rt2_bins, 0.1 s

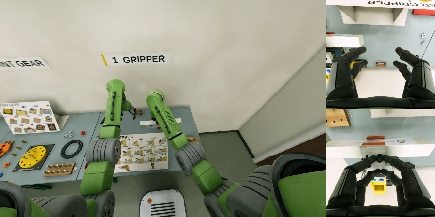R 584 -11 1050, 27 -4 -96, 1 100 -3, 12, tips 19 -16 147, 18 12 147, -18 7 147, -18 -7 146. L 584 197 1083, 2 0 -100, 1 100 1, 67, tips 18 41 147, 18 -41 147, -18 -41 147, -18 41 147. Base. Camera 112 -6 1686, 65 -6 -76, -9 -100 0

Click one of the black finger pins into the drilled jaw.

0 128 128 128 128 128 128 255 128 137 122 128 118 117 128 118 117 128 138 117 128 128 128 128 128 128 121 128 128 128 128 128 128 128 128 128 128 128 128 128 128 128
